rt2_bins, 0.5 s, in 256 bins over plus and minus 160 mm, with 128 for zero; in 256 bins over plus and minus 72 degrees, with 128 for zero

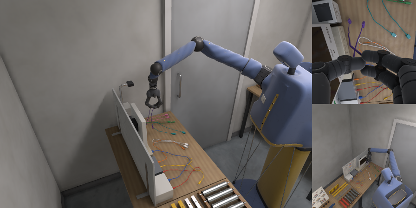R 912 -296 339, 0 2 -100, -99 -12 -1, 0, tips 0 -9 159, 15 5 160, -15 5 160. Base. Camera 974 1208 1389, -4 -83 -56, -100 7 -3

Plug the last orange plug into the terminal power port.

0 105 150 166 128 127 124 255 128 128 128 128 128 128 128 128 128 128 128 128
